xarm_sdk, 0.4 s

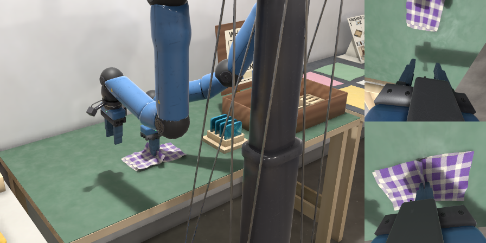R 449 44 821, 0 0 -100, -4 -100 0, 2. L 405 238 967, 9 0 -100, -100 0 -9, 50. Base. Camera -880 863 1678, 74 -53 -42, -59 -81 -1
right.set_servo_cartesian([449.3, 44.5, 821.4, -179.9, -0.1, -2.3])
right.set_gripper_position(22)
left.set_servo_cartesian([404.6, 238.1, 967.0, -174.9, 0.0, -90.0])
left.set_gripper_position(451)
base.move(0.0, 0.0, 0.0)

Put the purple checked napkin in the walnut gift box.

right.set_servo_cartesian([449.2, 44.8, 851.6, -179.9, -0.1, -2.2])
right.set_gripper_position(29)
left.set_servo_cartesian([404.3, 238.0, 967.4, -174.9, 0.0, -90.0])
base.move(-0.1, -0.1, 0.0)
